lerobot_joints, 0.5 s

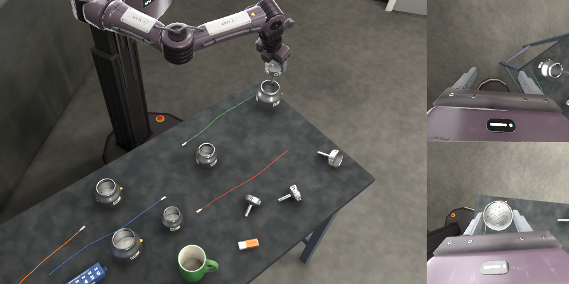R joints 82 0 -79 59 -76 -5 66, 551 130 210, 6 34 -94, 98 -18 0, 66. L joints 88 101 -88 129 -73 -9 149, 387 401 222, 33 0 -94, 51 -84 18, 95. Torso joints 811. Base. Camera 909 -920 1201, -29 52 -80, 85 52 2
{"right_j1.pos": 82.2, "right_j2.pos": -0.5, "right_j3.pos": -79.0, "right_j4.pos": 58.9, "right_j5.pos": -76.3, "right_j6.pos": -4.8, "right_j7.pos": 66.5, "right_grip.pos": 60, "left_j1.pos": 88.3, "left_j2.pos": 101.1, "left_j3.pos": -88.3, "left_j4.pos": 128.8, "left_j5.pos": -72.6, "left_j6.pos": -8.8, "left_j7.pos": 148.8, "left_grip.pos": 87, "t1.pos": 811.3, "forward.pos": 0.0, "left.pos": 0.0, "turn_left.pos": 0.0}

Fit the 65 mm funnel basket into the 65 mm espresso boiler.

{"right_j1.pos": 77.2, "right_j2.pos": -0.7, "right_j3.pos": -81.8, "right_j4.pos": 57.0, "right_j5.pos": -71.0, "right_j6.pos": -6.6, "right_j7.pos": 63.3, "right_grip.pos": 51, "left_j1.pos": 88.3, "left_j2.pos": 101.1, "left_j3.pos": -88.3, "left_j4.pos": 128.8, "left_j5.pos": -72.5, "left_j6.pos": -8.8, "left_j7.pos": 148.8, "left_grip.pos": 87, "t1.pos": 811.3, "forward.pos": 0.0, "left.pos": 0.0, "turn_left.pos": 0.0}
